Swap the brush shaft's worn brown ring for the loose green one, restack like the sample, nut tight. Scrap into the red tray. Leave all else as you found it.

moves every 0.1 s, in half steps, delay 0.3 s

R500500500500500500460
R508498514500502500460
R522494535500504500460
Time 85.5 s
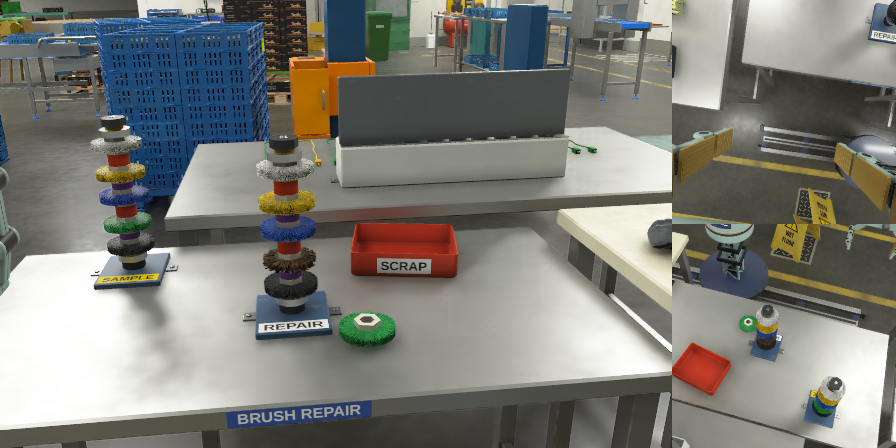C520 R408562360500600500599500512176e499406337

R538488563500506500500
R549482580500506500460
R556482591500508500460
R557482594500510500460
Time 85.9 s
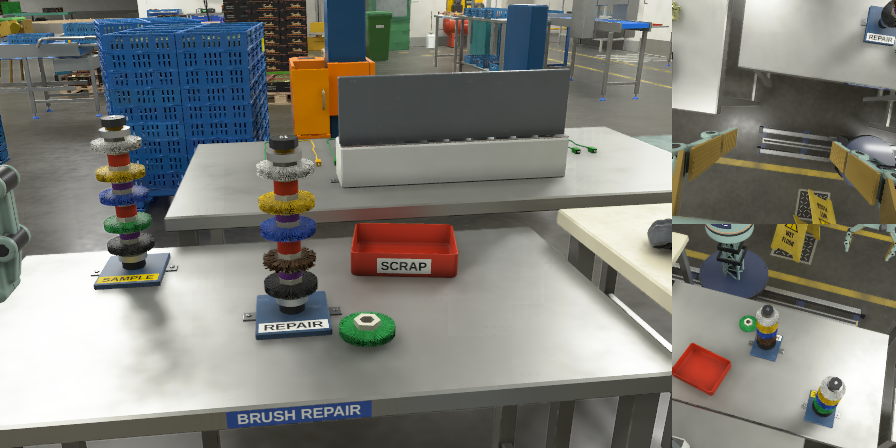C520 R411561365500600500600500510158e501405338

R556482596501508498460
R557482594501508498460
R557484594501508498467
R557482594502510497500
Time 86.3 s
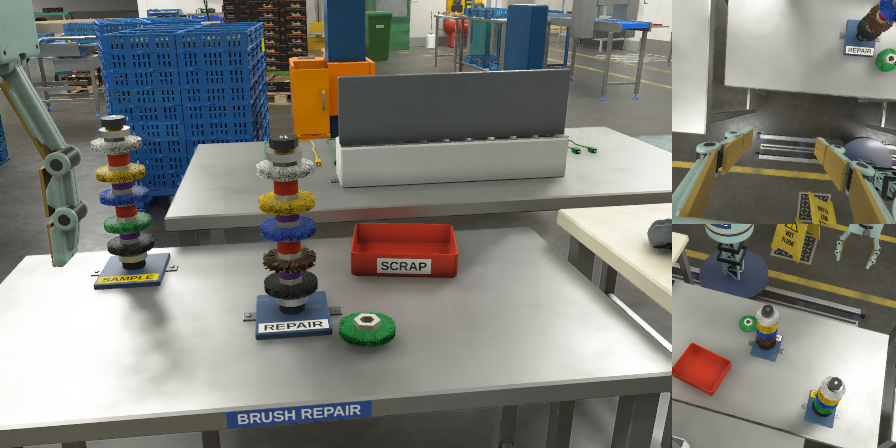C520 R423557384499600500600501504110e509400348

R557482594502510497500
R557482594502508497500
R557482594503508499500
R555482593503508499500
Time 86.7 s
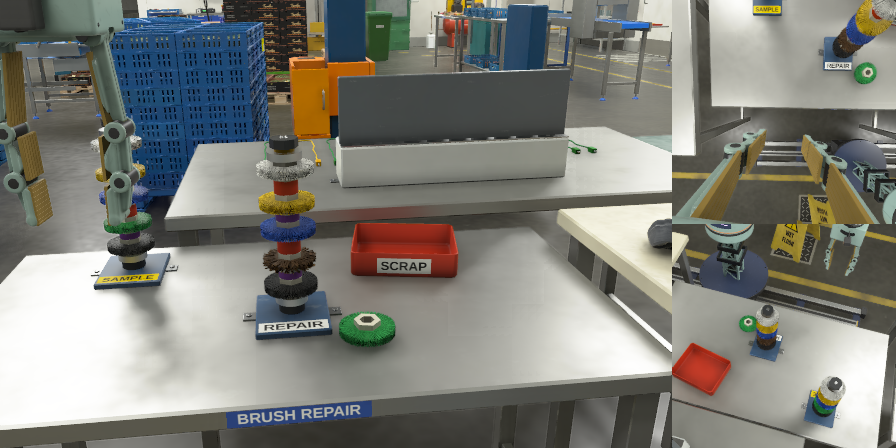C520 R435553405499600499600501497070e517398359

R557482594504508497500
R556484596502510497500
R557484594501510498500
R557486594503508499500
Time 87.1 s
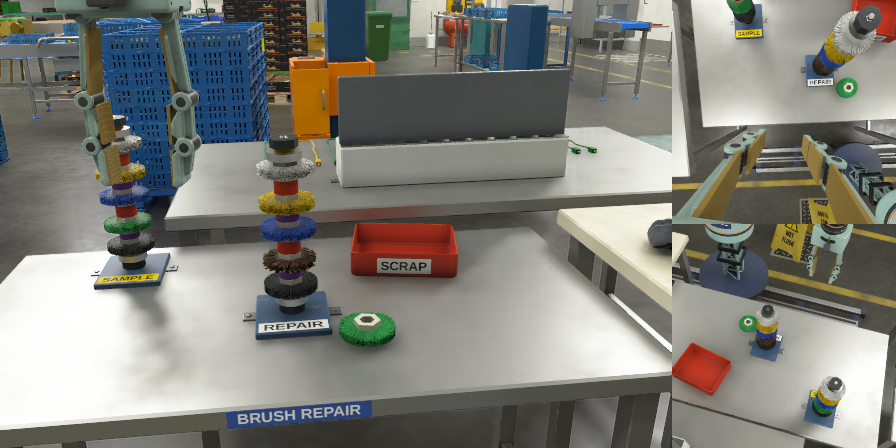C520 R448549425499600499600501491070e526396369

R557486594504508497500
R557488594504508497500
R556492596503510499500
R557492594503510499500
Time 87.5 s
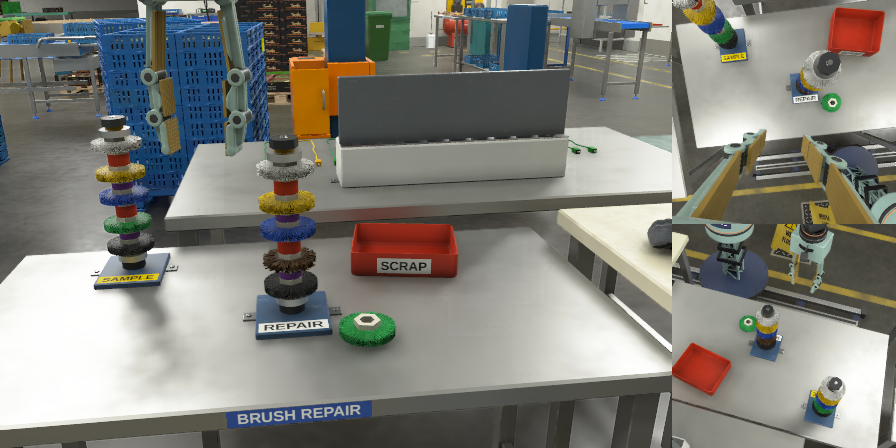C520 R460546446499600499599501485070e533396379

R556494596503508499500
R555496593501508498500
R549498580503508499500
R536500562504506497500
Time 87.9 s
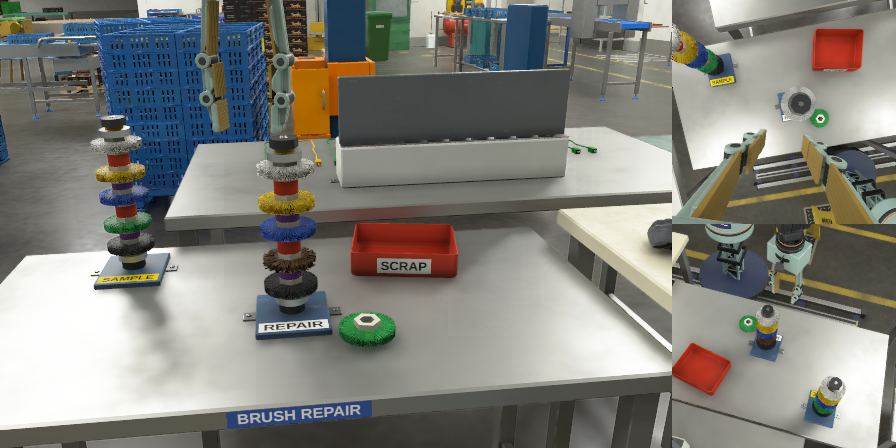C520 R472543466499600499598501478070e539399389

R522498535
R507500516
hold
R499500497
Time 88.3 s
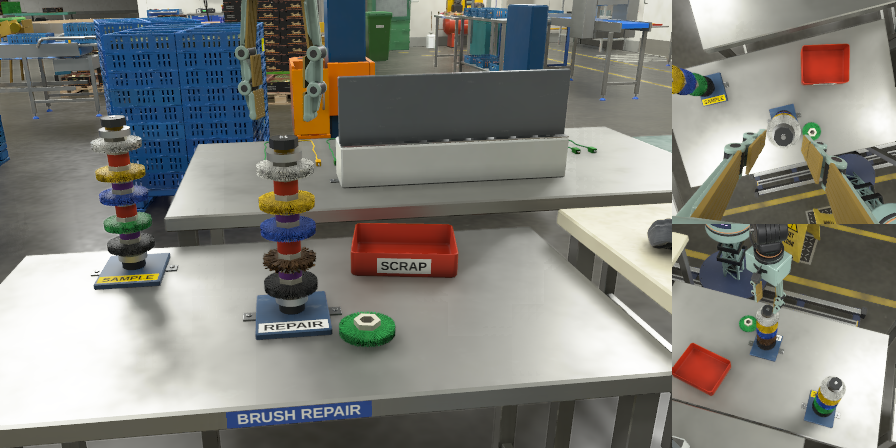C520 R482543482499600499596500473070e544403399

hold
R497514494
R492532486500502500500
R490548485
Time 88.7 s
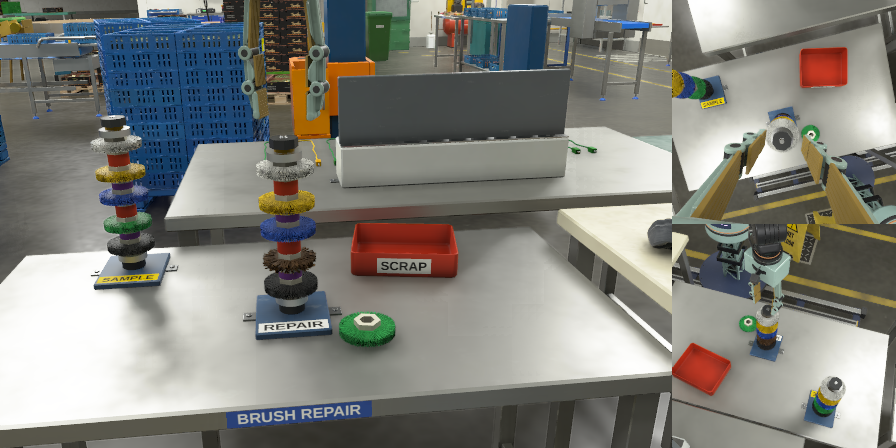C520 R482543483500600500596500473070e545403399

R493548492500502500500
R497532496
R501514498
hold
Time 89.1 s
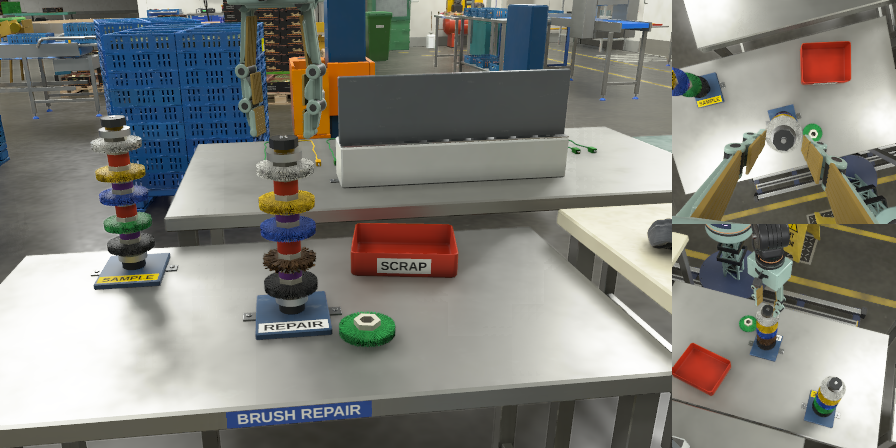C520 R481550480500600500596500472070e543405400

hold
R499500502500500500460
R500500500500500500460
R500500500500500500460
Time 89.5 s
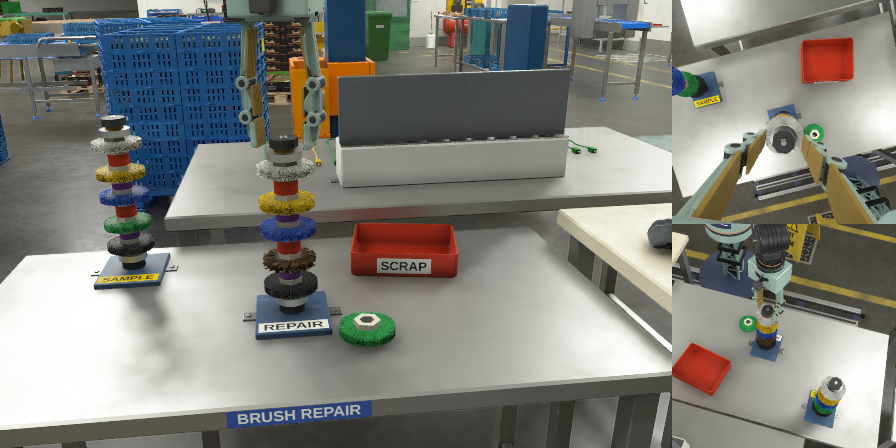C520 R481553480500600500596500472070e542406401

R500500500500500500460
R500500500500500500460
R500500500500500500490
R500500500500500500490
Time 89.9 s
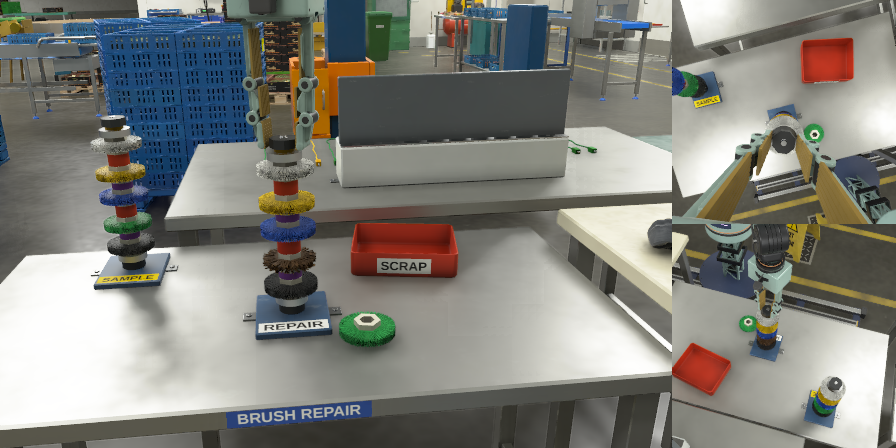C520 R481553480500600500596500472041e542406401

R500500500500478500490
R500500500500446500500
R500500500500426500500
R500500500500420500500
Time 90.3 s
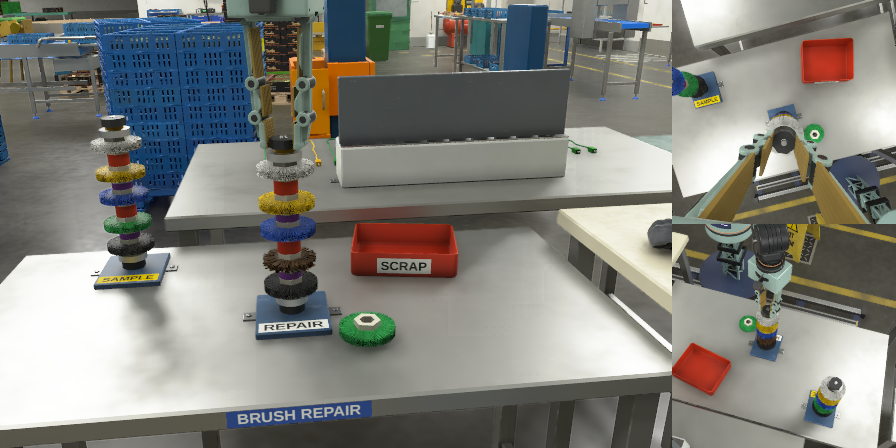C520 R481553480500600500596500473040e542406401

R500500500500418500500
R500500500500418500500
R500500500500418500500
R500500500500418500500
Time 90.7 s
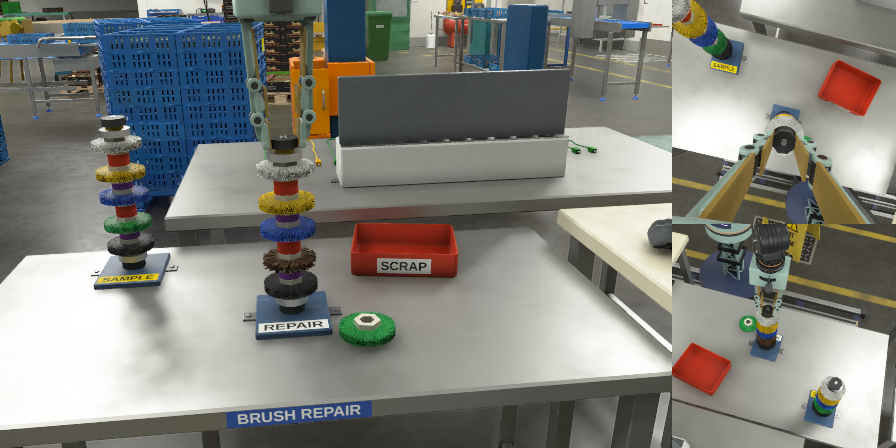C520 R481553480500600500596500527040e542406401

R500500500500420500500
R500500500500420500500
R500500500500420500500
R500500500500420500500
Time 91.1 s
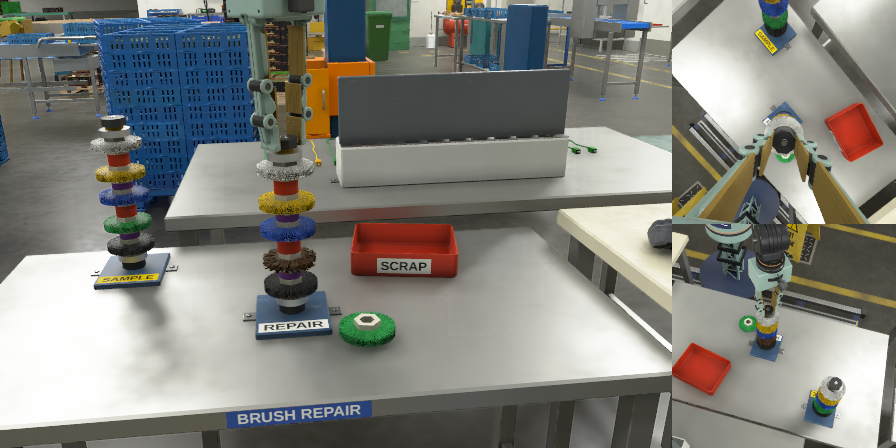C520 R481553480500600500562500578040e542406401

R500500500500418500500
R500500500500418500500
R500500500500420500500
R500500500500420500500
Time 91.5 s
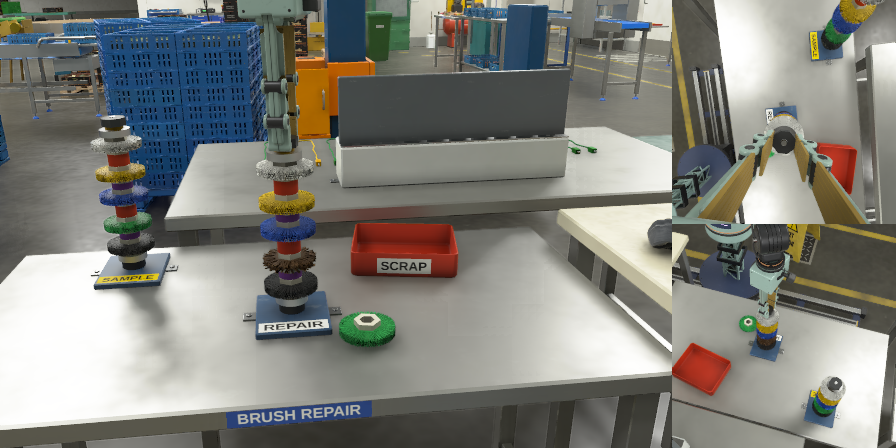C520 R481553480500600500507500600040e542406401

R500500500500418500500
R500500500500418500500
R500500500500420500500
R500500500500420500500
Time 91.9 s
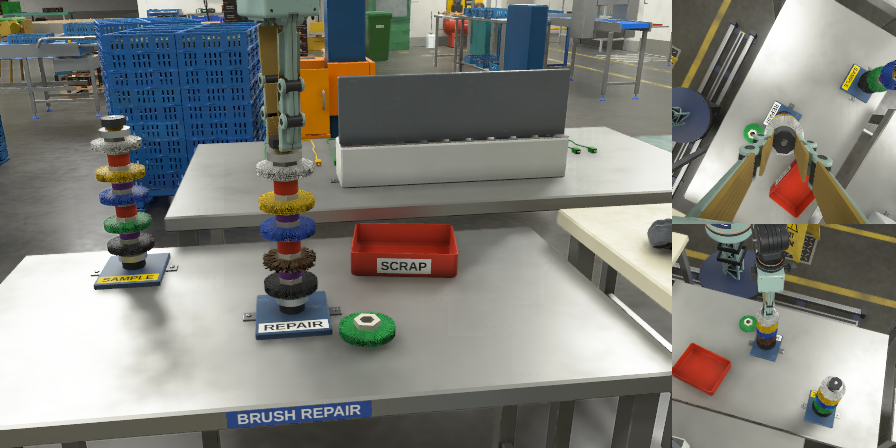C520 R481553480500600500448500585040e542406401

R500500500500418500500
R500500500500420500500
R500500500500420500500
R500500500500418500500
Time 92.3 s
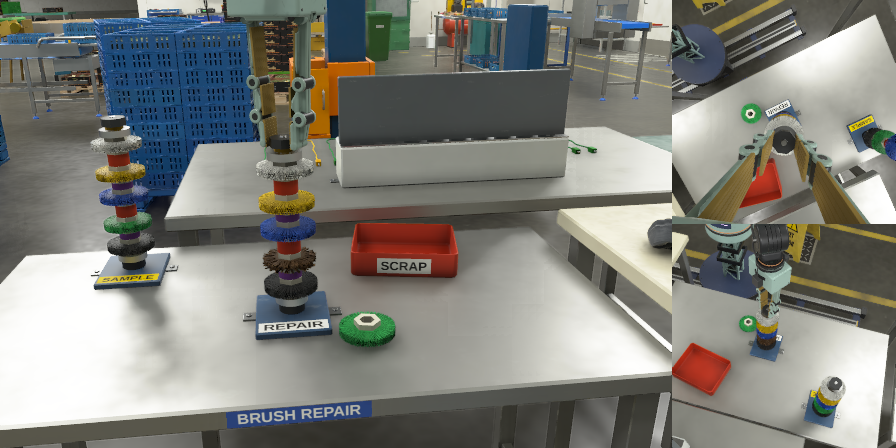C520 R481553480500600500408500540040e542406401

R500500500500418500500
R500500500500434500500
R500500500500468500500
R500500500500492500500
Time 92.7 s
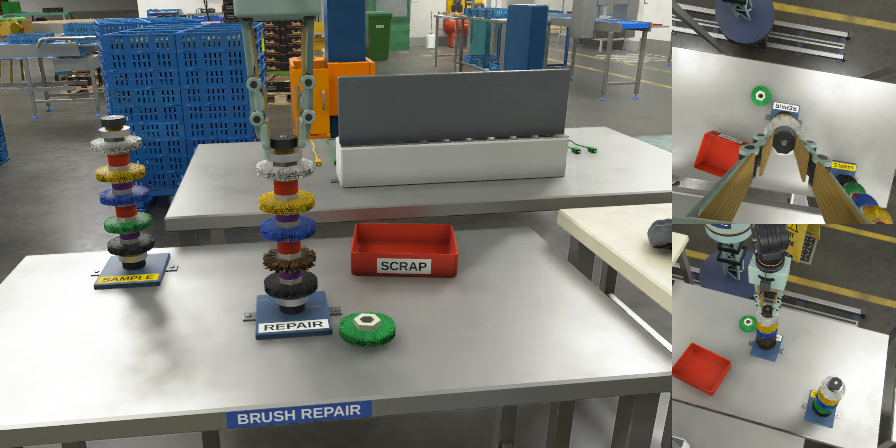C520 R481553480500600500402500480040e542406401

hold
hold
R500500500500500500514
hold
hold
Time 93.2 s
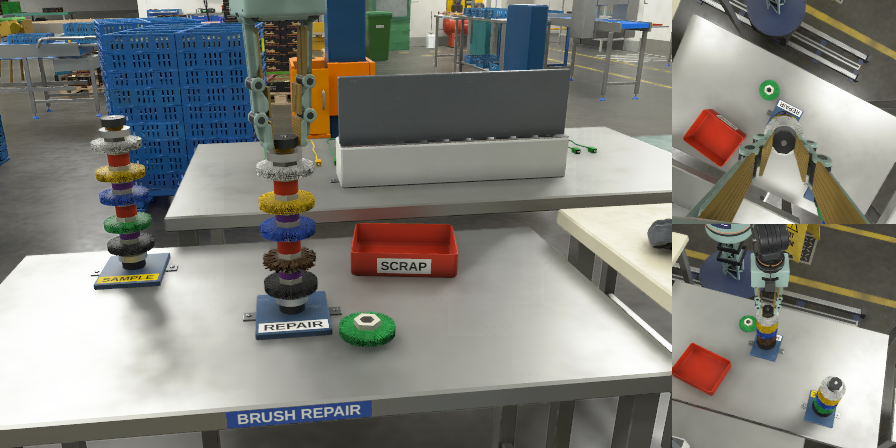C520 R481553480500600500409500459040e542406401

hold
R500500500500516500500
R500500500500548500500
R500500500500572500500
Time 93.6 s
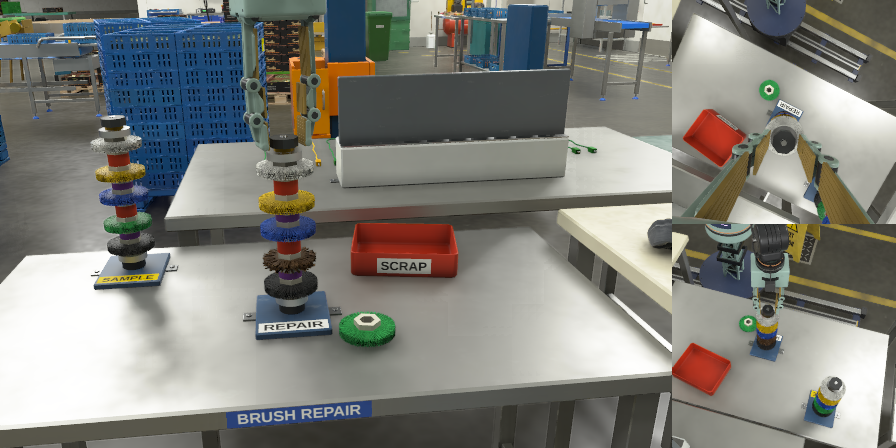C520 R481553480500600500409500459054e542406401

R500500500500582500500
R500500500500582500500
R500500500500582500500
R500502500500582500500
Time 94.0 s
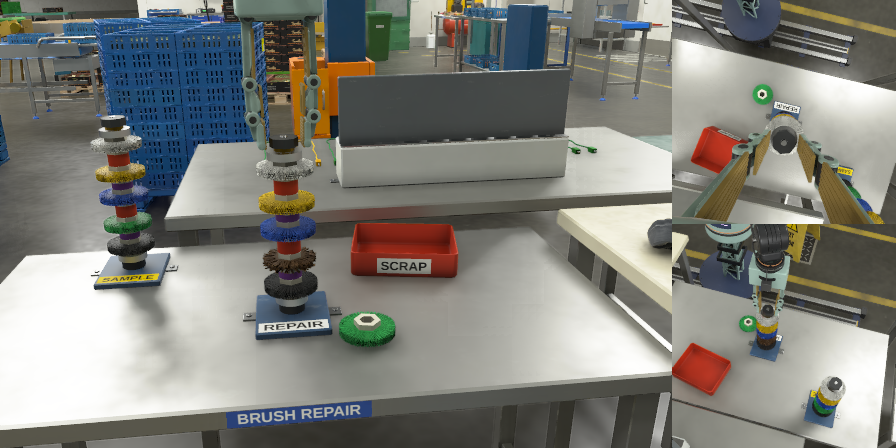C520 R481553480500600500401500488054e542406401

R500502500500580500500
R500500500500580500500
R500498500500582500500
R500500500500582500500
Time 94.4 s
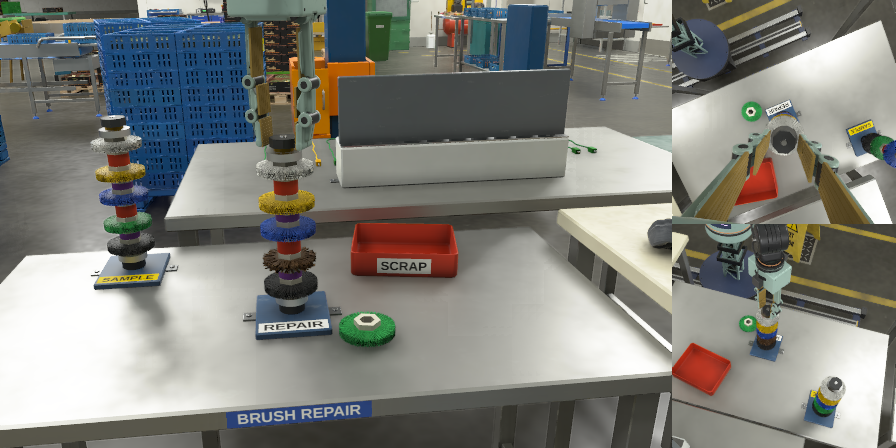C520 R481553480500600500413500549054e542406401

R500500500500580500500
R500500500500580500500
R500500500500582500500
R500500500500582500500
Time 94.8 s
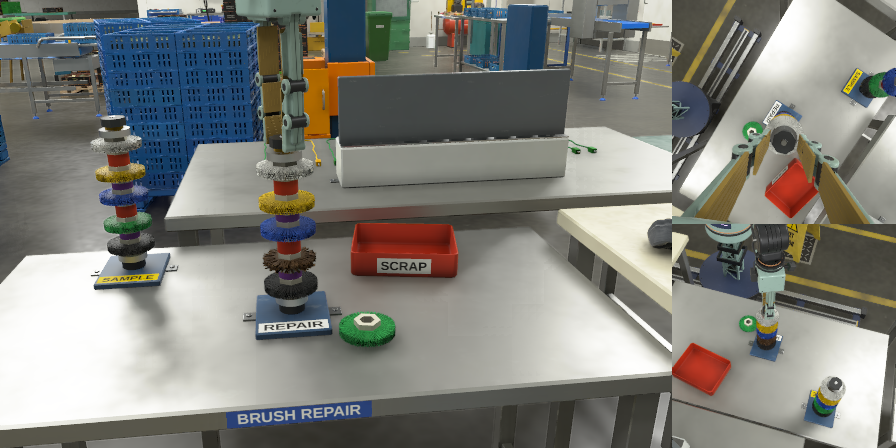C520 R481553480500600500457500590054e542406401

R500500500500580500500
R500500500500580500500
R499500502500582500500
R500500500499582502500
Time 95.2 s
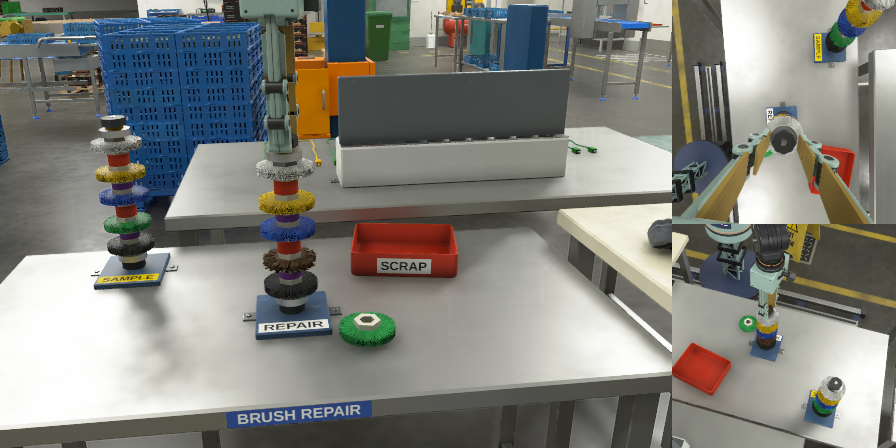C520 R481553480500600500517500599054e542406401

R500500500499582502500
R500500500500580500500
R500500500500580500500
R500500500500582500500
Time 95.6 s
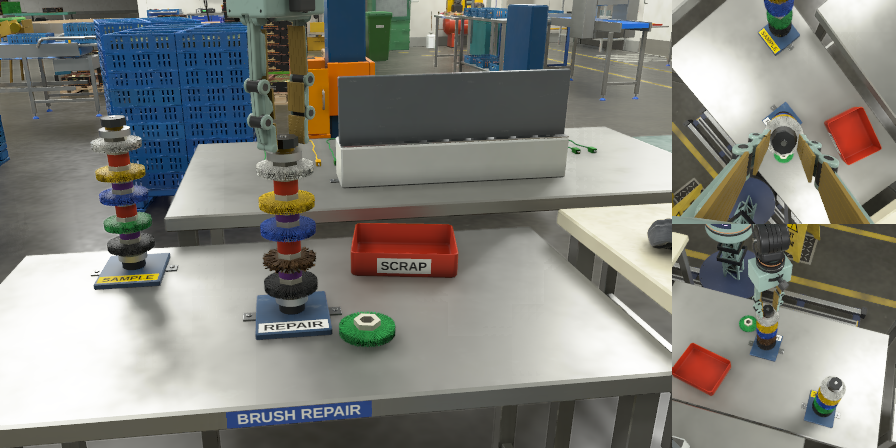C520 R481553480500600500570500571054e542406401

R500500500500582500500
R498502499500580500500
R500500500500580500500
R500500500500582500500
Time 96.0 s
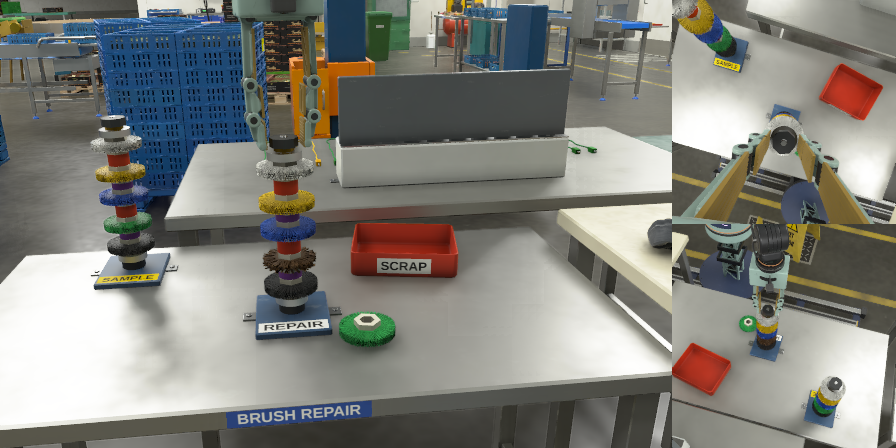C520 R481553480500600500599500517054e542406401

R500500500500582500500
R500500500500580500500
R500500500500580500500
R500500500500582500500
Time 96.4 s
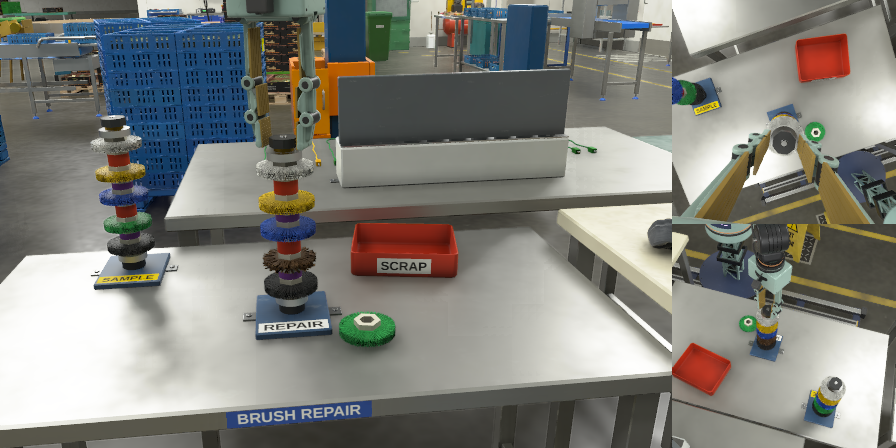C520 R481553480500600500590500457054e542406401

R500500500500582500500
R500500500500580500500
R500500500500580500500
R500500500500582500500
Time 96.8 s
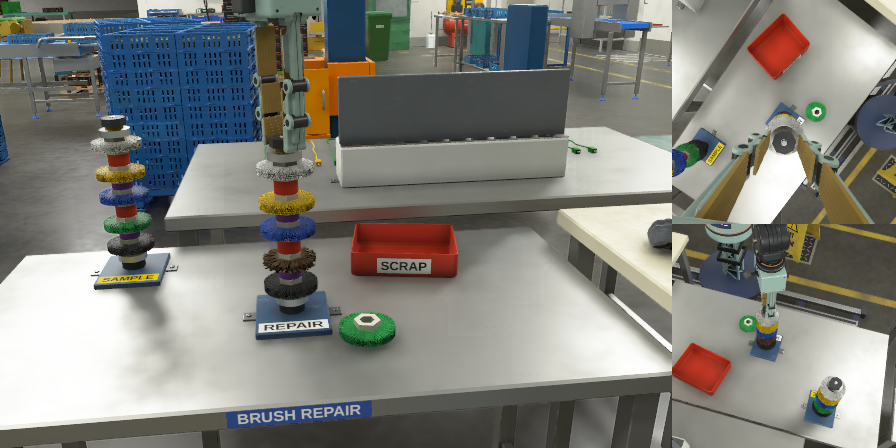C520 R481553480500600500549500413054e541406401

R500500500500580500500
R500500500500556500500
R500500500500524500500
hold
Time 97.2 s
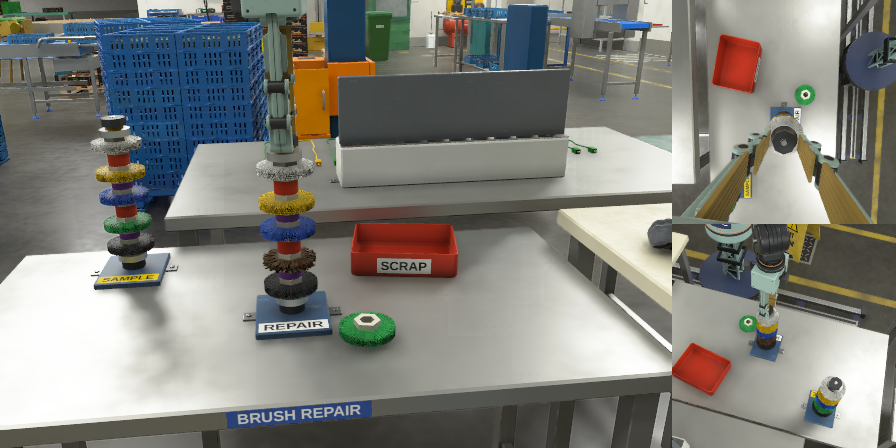C520 R481553480500600500490500401054e541406401

hold
R500500500502498501460
R500500500502500501460
R500500500500500500460
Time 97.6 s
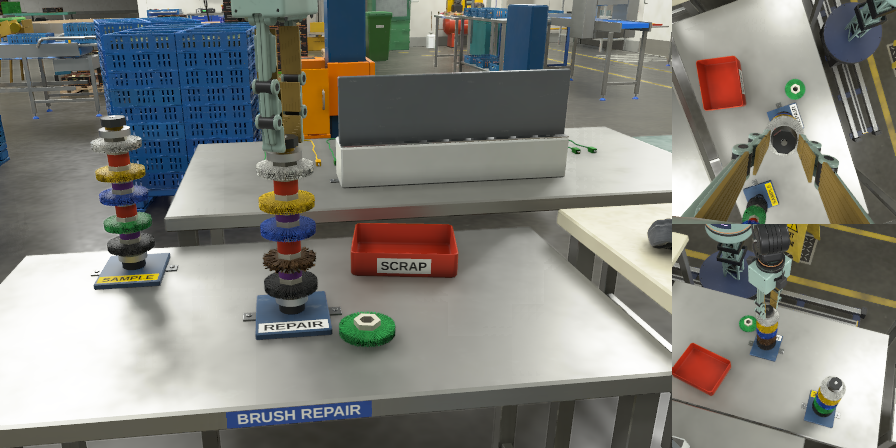C520 R481553480500600500464500407054e541406401

R500500500500500500460
R500500500500500500490
R500500500500500500490
R500500500500490500490
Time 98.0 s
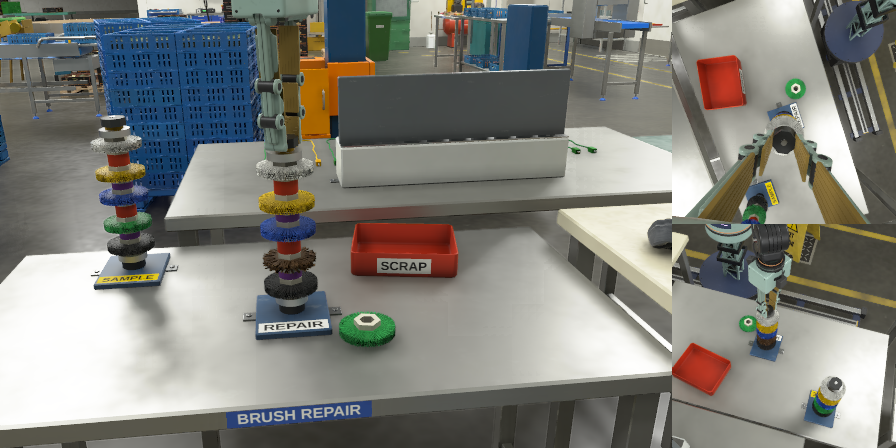C520 R481553480500600500465500406040e542406401

R500500500500458500500
R500500500500430500500
R500500500500420500500
R500500500500420500500
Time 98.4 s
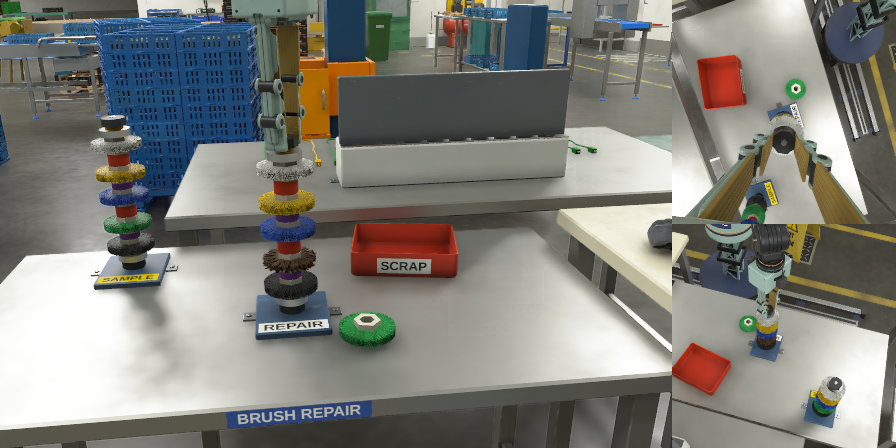C520 R481553480500600500467500406040e542406401

R500500500500418500500
R500500500500418500500
R500500500500418500500
R500500500500418500500
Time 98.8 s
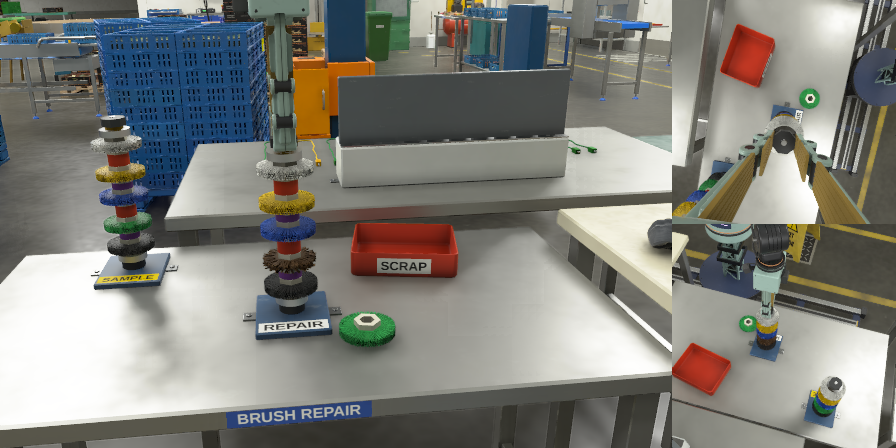C520 R481553480500600500523500403040e542406400

R500500500500418500500
R499500502500420500500
R499500502500420500500
R499500502500418500500
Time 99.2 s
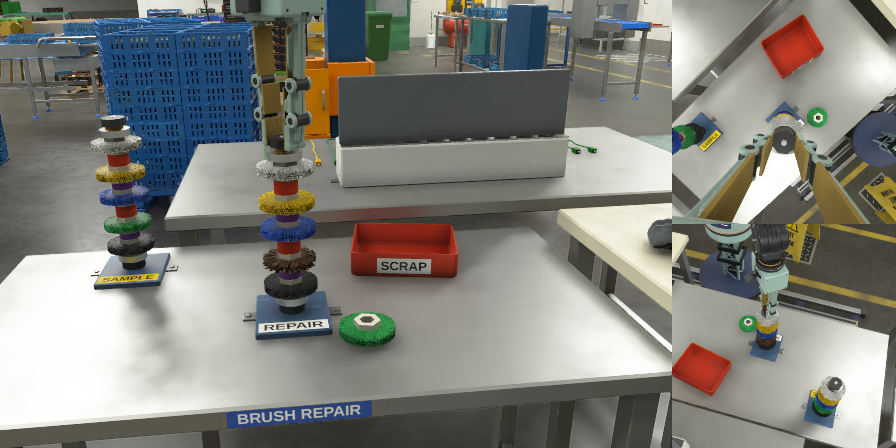C520 R481553480500600500575500434040e542406401

R500500500500418500500
R500500500500418500500
R500500500500418500500
R499500502500420500500
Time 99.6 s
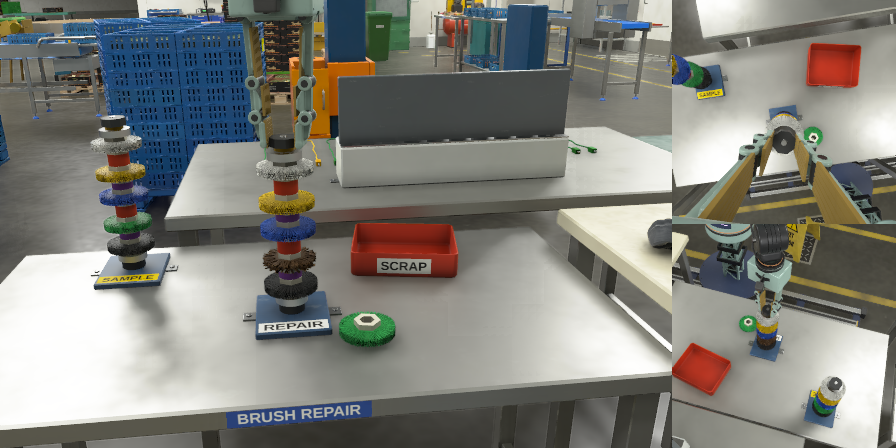C520 R481553480500600500599500489040e542406401

R499500502500420500500
R500500500500418500500
R500500500500418500500
R500500500500418500500
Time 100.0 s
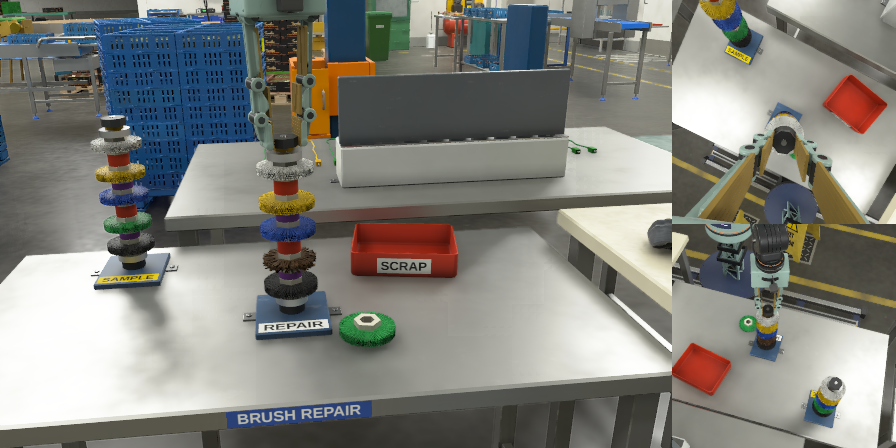C520 R481553480500600500588500548040e542406401

R500500500500418500500
R500500500500418500500
R500500500500418500500
R500500500502420501500
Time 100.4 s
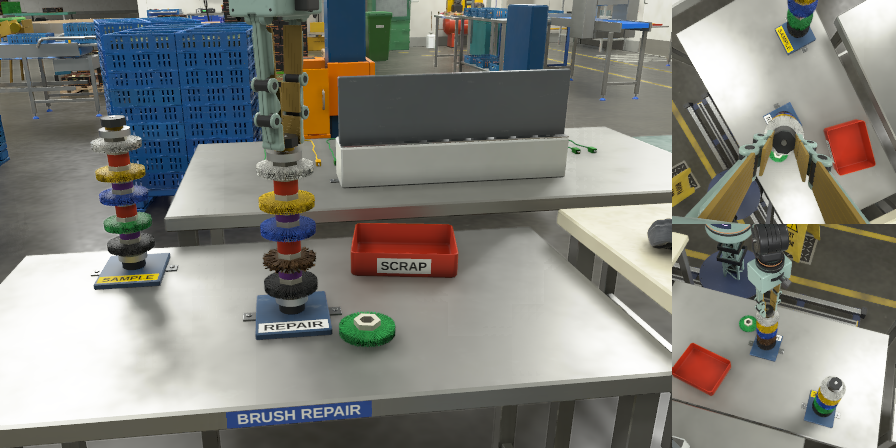C520 R481553480500600500543500590040e542406401

R500500500502420501500
R500500500500418500500
R500500500500418500500
R500500500502418501500
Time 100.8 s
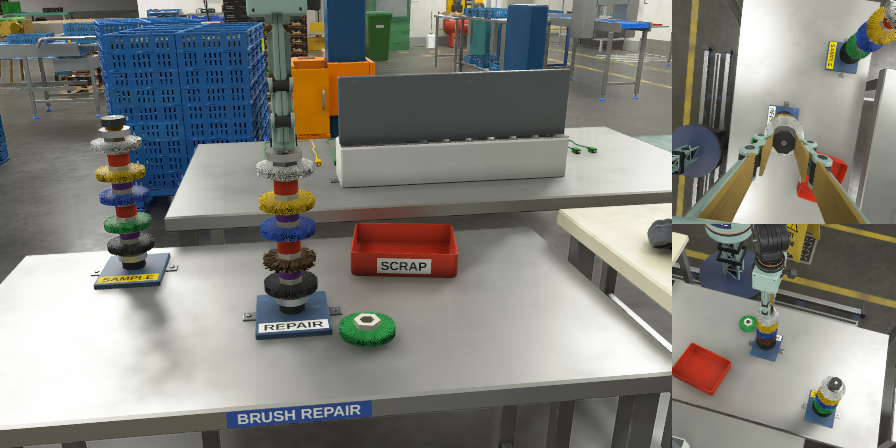C520 R481553480500600500483500599040e542406401

R500500500500418500500
R500500500500418500500
R500500500500420500500
R500500500500420500500
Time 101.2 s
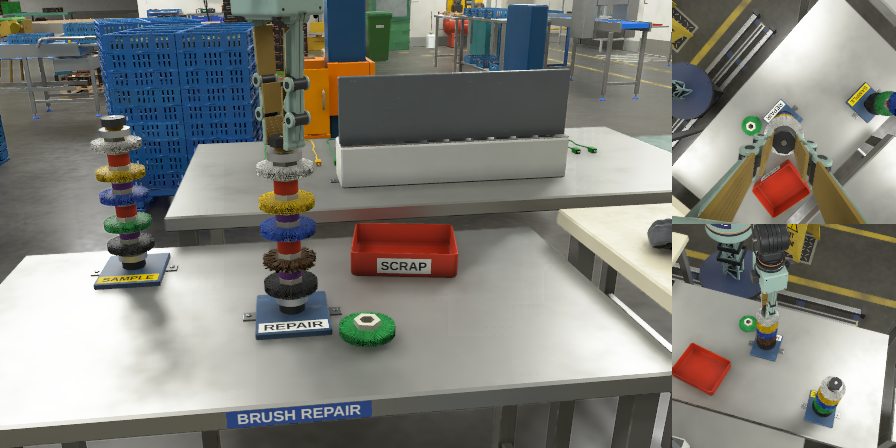C520 R481553480500600500429500571040e542406401

R500500500500418500500
R500500500499418502500
R500500500499418502500
R500500500500438500500
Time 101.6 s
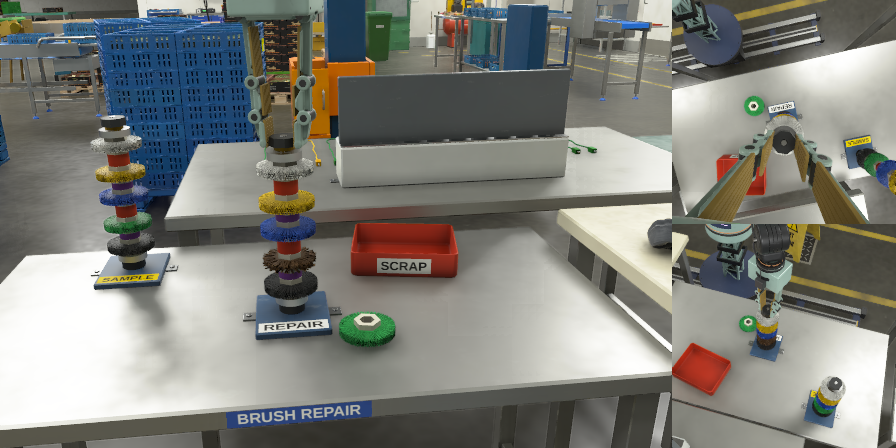C520 R481553480500600500401500517040e542406401

R500500500500470500500
hold
hold
R500500500499500502514
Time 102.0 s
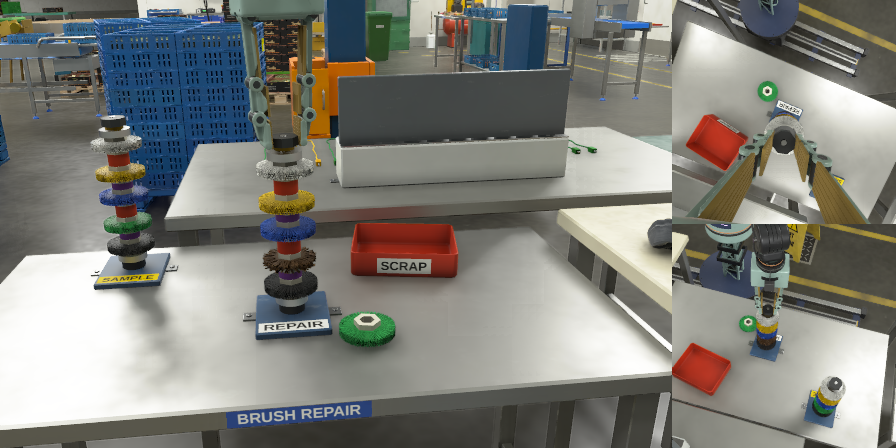C520 R481553480500600500408500462040e542406400

hold
hold
hold
hold
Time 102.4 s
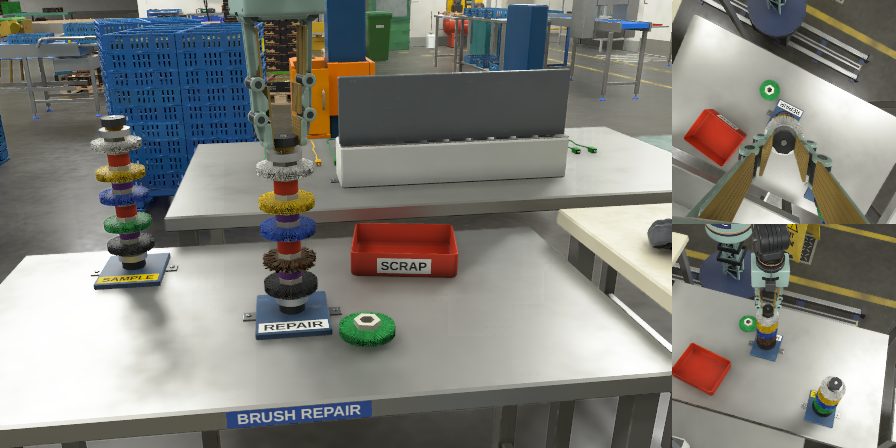C520 R481553480500600500409500458040e542406401

hold
R500500500500506500500
R500500500500534500500
R500500500500566500500
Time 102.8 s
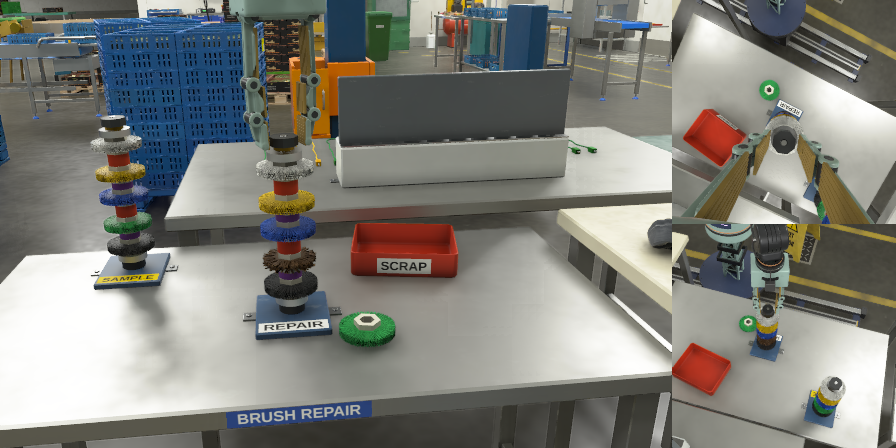C520 R481553480500600500409500458054e542406401

R500500500500580500500
R500500500500582500500
R500500500500582500500
R500500500500582500500
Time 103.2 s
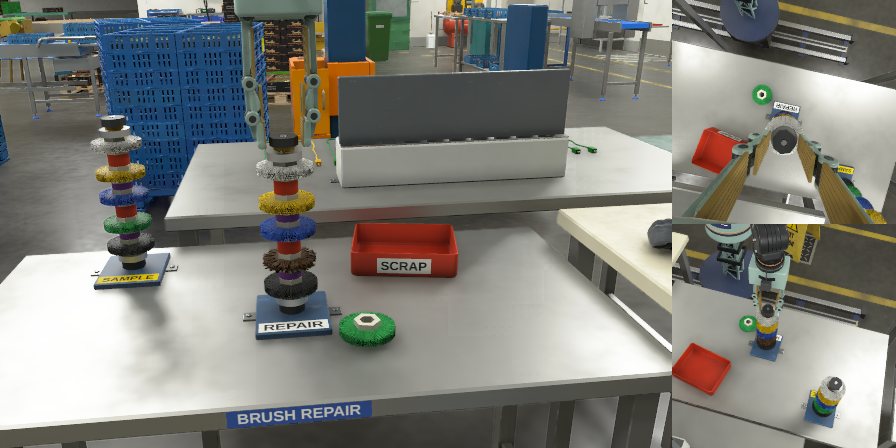C520 R481553480500600500400500490054e542406401

R500500500500580500500
R500500500500580500500
R500500500500582500500
R500500500498582499500
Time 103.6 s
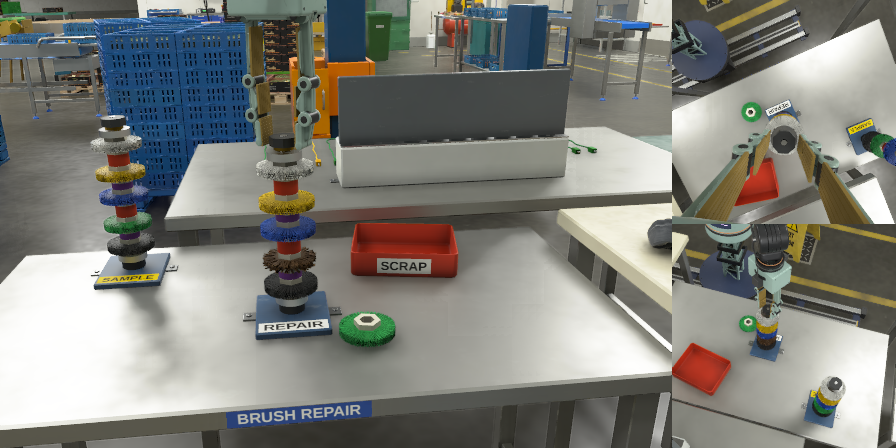C520 R481553480500600500413500550054e542406401

R500500500498580499500
R499500502500580500500
R500500500500582500500
R500500500500582500500
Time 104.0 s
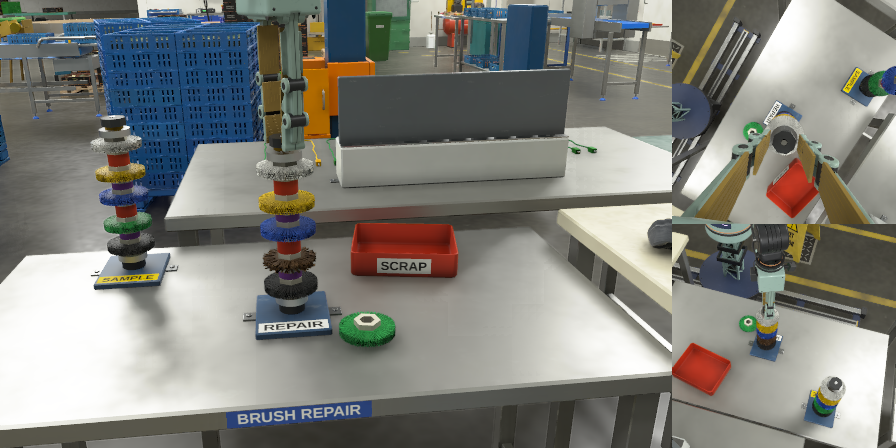C520 R481553480500600500458500591054e542406401

R500502500500580500500
R500500500500580500500
R500500500500582500500
R500500500500582500500
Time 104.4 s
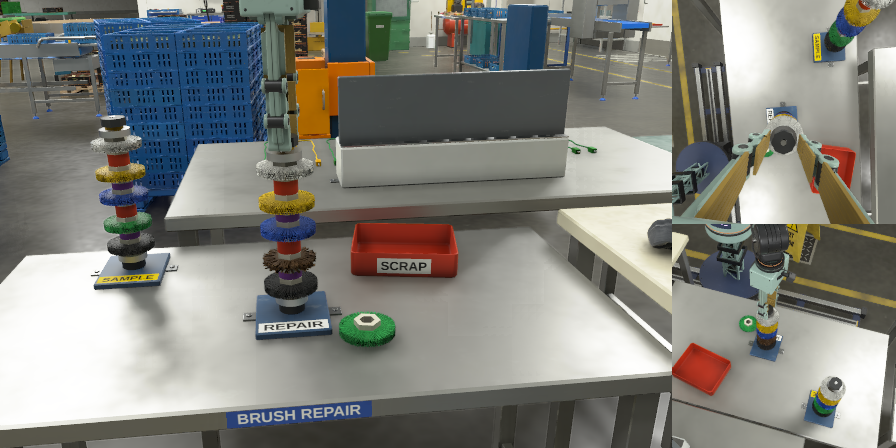C520 R481553481500600500518500598054e542406401

R500500500500580500500
R500500500500580500500
R500500500500582500500
R500500500500582500500
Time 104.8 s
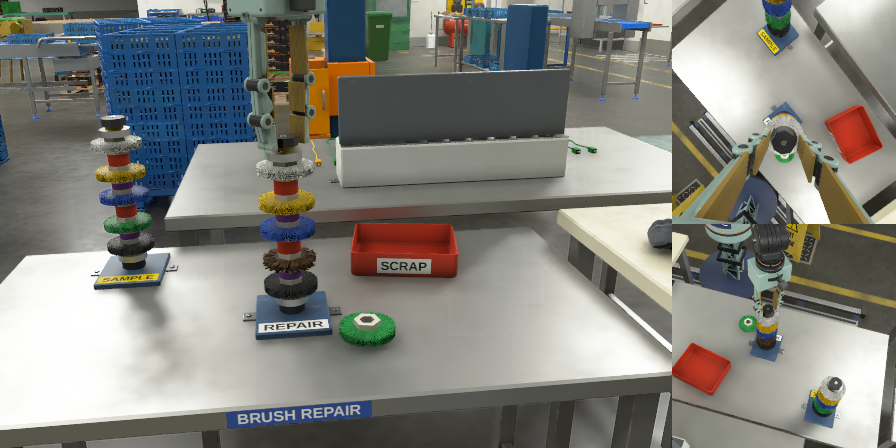C520 R481553480500600500572500570054e542406401

R500500500500580500500
R500500500500580500500
R500500500500582500500
R500500500500582500500
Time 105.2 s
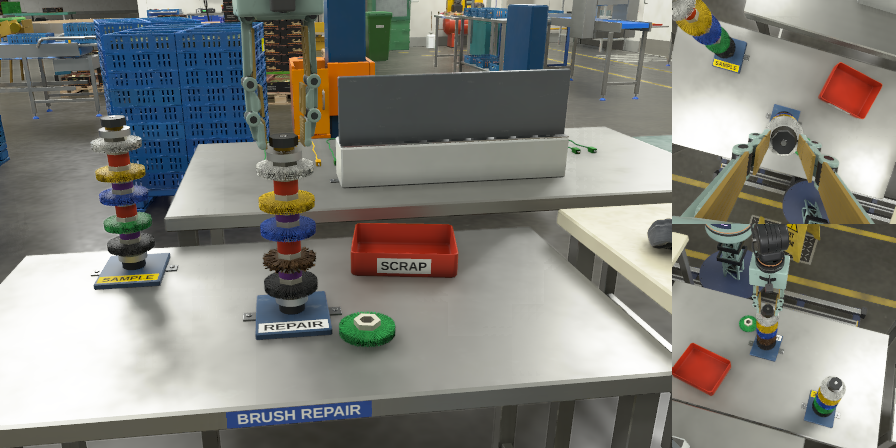C520 R481553480500600500599500516054e542406401

R500500500500580500500
R500500500500580500500
R500500500500582500500
R500500500500582500500
